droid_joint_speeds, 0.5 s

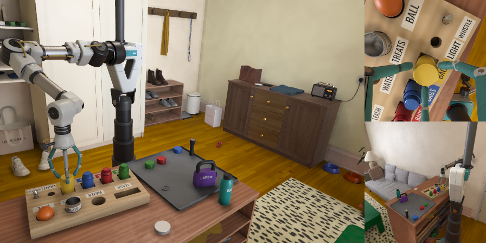R joints 49 98 -77 114 83 -62 -136, 340 -588 106, 0 1 -100, -90 44 1, 57, tips 0 -34 199, 30 18 199, -30 17 199. Torso joints 443. Base. Camera 1262 -1061 738, -56 75 -35, 78 62 8

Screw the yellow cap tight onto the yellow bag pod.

[-0.04, 0.00, 0.02, 0.00, -0.01, 0.01, -0.58, 0.81, 0.000, 0.013, -0.002, -0.010, -0.007, -0.002, 0.011, -0.006, -0.002, 0.000, 0.000, 0.000, 0.000]
